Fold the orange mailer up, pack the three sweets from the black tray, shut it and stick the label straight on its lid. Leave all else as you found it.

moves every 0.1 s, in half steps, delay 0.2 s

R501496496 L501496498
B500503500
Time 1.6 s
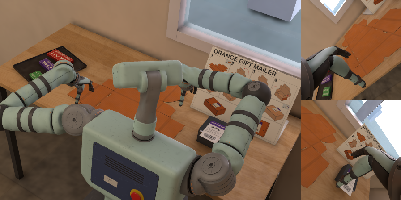C541 R554774569500600500553500585081t513490603i518589604m503590605e598712503 L449791585500600500447500415080t513510603i518411604m503411605e387760513

B499510500
B498520500
B496530499
B495539499
B495546499
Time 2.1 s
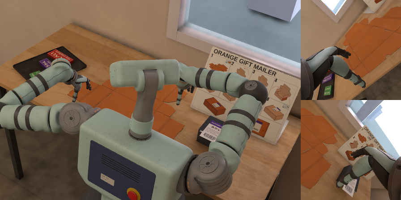C541 R549774571499600500553500585081t513490603i518589604m503590605e594712505 L445791588500600500447500415080t513510603i518411604m503411605e383760515

R496498501 B494553499
B493559499
B493563499
B493565499
B493566499
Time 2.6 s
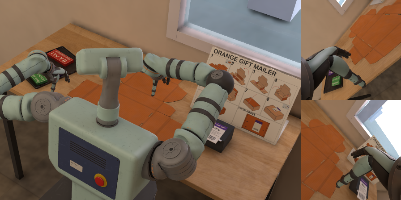C541 R523774584500600500553500585081t513490603i518589604m503590605e570712516 L418791601500600500447500415080t513510603i518411604m503411605e359760527

B493565499
B493562499
B493559499
B494553499
B494547499
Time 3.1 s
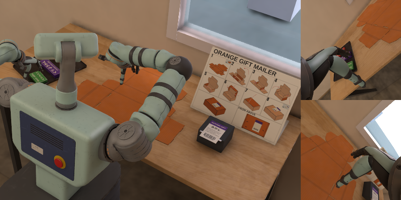C541 R491774600500600500554500584081t513490603i518589604m503590605e538712531 L386792617501600499446500416080t513510603i518411604m503411605e327760543

B495539500
B497530500
B498520500
B499510500
hold
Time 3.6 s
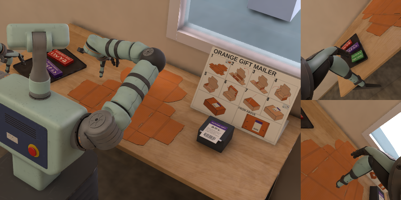C541 R471774609500600500554500584081t513490603i518589604m503590605e517712541 L367792627501600499446500416080t513510603i518411604m503411605e305760554

hold
hold
hold
hold
hold
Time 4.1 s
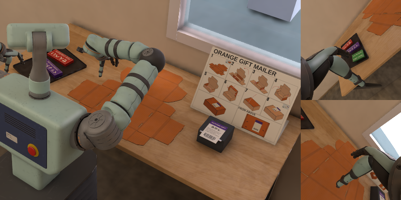C541 R471774609500600500554500584081t513490603i518589604m503590605e514712542 L366791627500600500446500416080t513510603i518411604m503411605e303760555

L501496496
hold
hold
hold
R497498497499500502500
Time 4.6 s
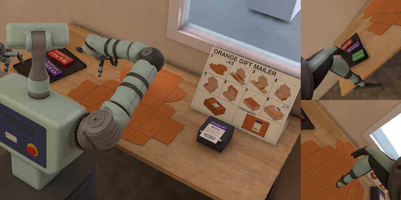C541 R471774610500600500554500584081t513490603i518589604m503590605e514712543 L366791627500600500446500416080t513510603i518411604m503411605e303760555

R491502495498502506500
R482510490495504515500e501512504
R469518485491504529500e508518502
R454524480490508541500e509528505
R440524476485512552500e511536505
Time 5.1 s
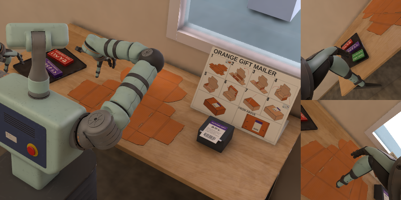C541 R467776609491600497555507583081t513490603i518589604m503590605e514713543 L366791627500600500446500416080t513510603i518411604m503411605e303760555

R427520472479518563500e516542503
R415512471476524572500e516550503
R407498470469530583500e518558501
R406476472462536593500e519564499
R410454481453544601500e520572496
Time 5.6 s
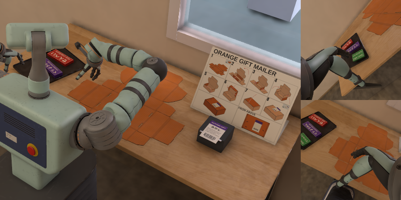C541 R445781602438577487551552568081t513490603i518589604m503590605e518723544 L366791627500600500446500416080t513510603i518411604m503411605e303760555

R425430494445552609500e519578491
R449412512435558614500e519584487
R480402534424562617500e516592482
R512412551412562622500e511606478
R547438566402560627500e503620470
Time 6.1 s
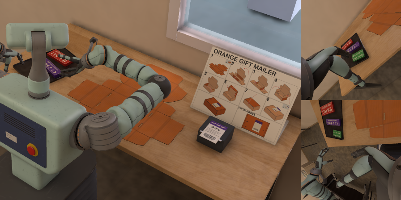C541 R424761603402488514489599513081t513490603i518589604m503590605e523741542 L366791627500600500446500416080t513510603i518411604m503411605e303760555

R585472579394560631500e495626459
R625498591397562628500
R674492604418574615500
R717486600434584602500
R737508574440586595500e495544474
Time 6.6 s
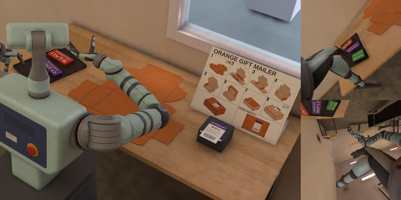C541 R449750627480460590402517486081t513490603i518589604m503590605e523770534 L366791627500600500446500416080t513510603i518411604m503411605e303760555

R735544538439582593500e493544475
R718576502440576591500e490542476
R692596471441572587500e490538476
R662608446444566582500e492532479
R630612426446558576500e492530479
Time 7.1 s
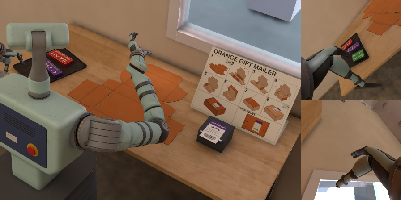C541 R512763639554535576439454565081t513490603i518589604m503590605e524781526 L366791627500600500446500416080t513510603i518411604m503411605e303760555

R605608414448552570500
R579598409452544563500
R556586408456538556500
R541572412460532549500
R531560417465526542500
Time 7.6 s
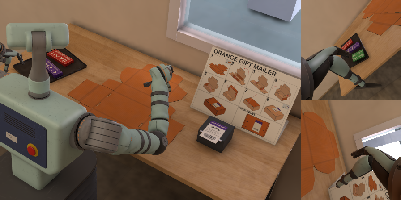C541 R541794617534592521506475597081t513490603i518589604m503590605e522789519 L366791627500600500446500416080t513510603i518411604m503411605e303760555

R522546427471520533500
R516536438475514528500
R511526449479510521500e495508494
R508518461485508514500
R505510475491506510500
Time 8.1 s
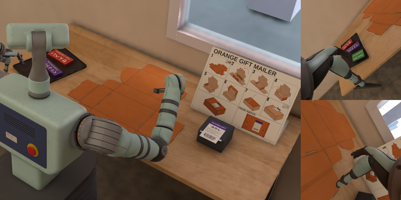C541 R546809596502600491528508596081t513490603i518589604m503590605e522793514 L366791627500600500446500416080t513510603i518411604m503411605e303760555

hold
R502498494
hold
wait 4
R499494496
hold
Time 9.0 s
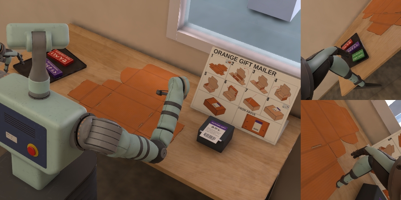C541 R547811592495599485530515594081t513490603i518589604m503590605e522794513 L366791627500600500446500416080t513510603i518411604m503411605e303760555

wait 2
L501498498
L503502503501498498500
L507510512499496496500e511524514
L512520522496496493500e518544522
R501498498 L522532532495494490500e528554533
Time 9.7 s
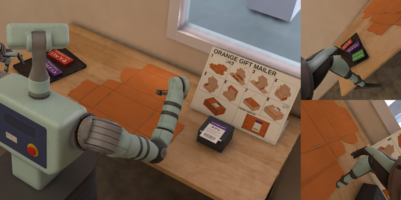C541 R547811591495599485530515594081t513490603i518589604m503590605e522794513 L366792627501600500447500415080t513510603i518411604m503411605e303761555

L535542537495494490500e537562542
L554550543493498489500e552570555
L578554546490502491500e568574566
L603552545490506493500e584568577
L625546541491510495500e596560583
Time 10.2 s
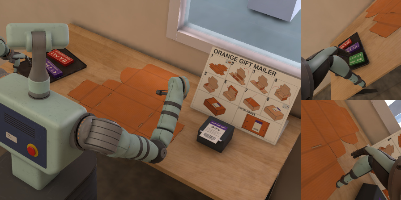C541 R547811592495599485530515594081t513490603i518589604m503590605e522794513 L375803637510599493450499413080t513510603i518411604m503411605e312776565

L644536534494514498500e606546586
L655522527497518503500e614530586
L655508519502522509500
L647496510507522511500
L632486504509522511500e605486562
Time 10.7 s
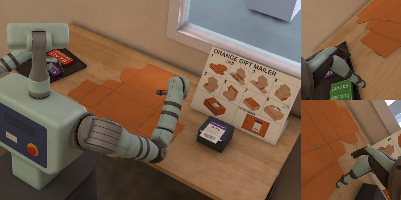C541 R547811592496599485530515594081t513490603i518589604m503590605e522794513 L410815648510598483441492420080t513510603i518411604m503411605e339789588

L613478500511520512500e591476552
L590476498511514512500e578476540
L566478497510510509500e559480528
L538486497507506506500
L515490498504504501500
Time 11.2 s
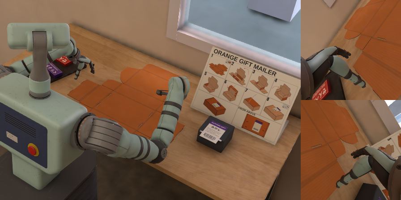C541 R547811592495599485530515594081t513490603i518589604m503590605e522794513 L443813650495599490428489431080t513510603i518411604m503411605e365785604

hold
hold
hold
hold
hold
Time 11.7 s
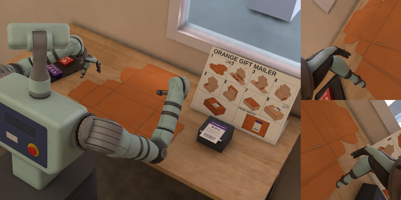C541 R547811591495599485530515594081t513490603i518589604m503590605e522794513 L448811650492599493426489434080t513510603i518411604m503411605e370784606

hold
L499494496
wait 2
R498498499t500501500i500499500m500499500 L494498498
R496500501499500502500t500506501i500494501m500493500 L490498499502498501500
Rt500512501i500489501m500488500
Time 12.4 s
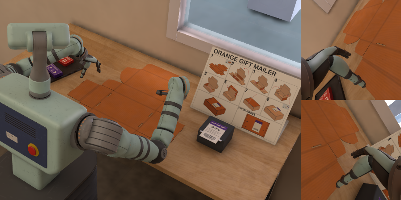C541 R547811592495599485530515594081t513490603i518589604m503590605e522794513 L448811649492599493426489434080t513510603i518411604m503411605e370784606

Rt500515501i500486501m500488500
Rt500513500i500488500m500488500
Ri500494500
Rt500511500i500493500m500495500
Rt501525496i500484498m500491499
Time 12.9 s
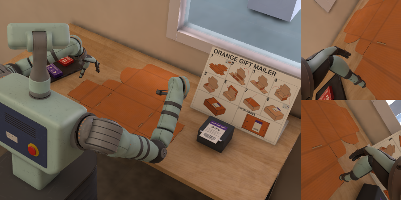C541 R547812592494599485530516594054t513506605i518572606m503574605e522794513 L447811650492599493427490433080t513510603i518411604m503411605e369784606

R498498499t500501500i500499500m500498500 L499498498
R498520499501498498500t500495500i500501500m500497500 L499520496
R501552498t499489501i500506500m500501500 L502552494
R501558496i500502500 L502560494498500499500
R501544498 L499546496
